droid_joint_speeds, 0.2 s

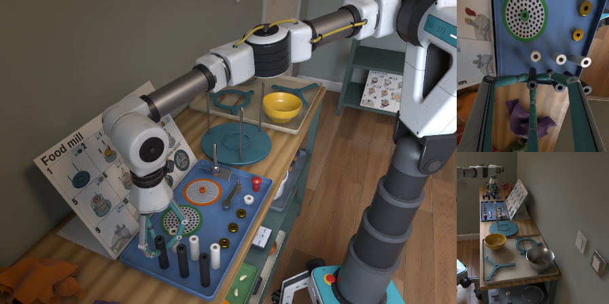R joints 81 -11 -95 24 -91 80 90, 659 128 82, 0 0 -100, -57 82 0, 19, tips 0 -17 199, 13 8 198, -14 8 198. Torso joints 460. Base. Camera 574 624 717, -11 -79 -61, -99 13 1

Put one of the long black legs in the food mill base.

[0.00, -0.01, 0.00, -0.01, 0.00, 0.00, -0.01, 0.90, 0.000, -0.014, 0.003, 0.008, 0.005, 0.007, -0.007, 0.006, 0.007, 0.000, 0.000, 0.000, 0.00]
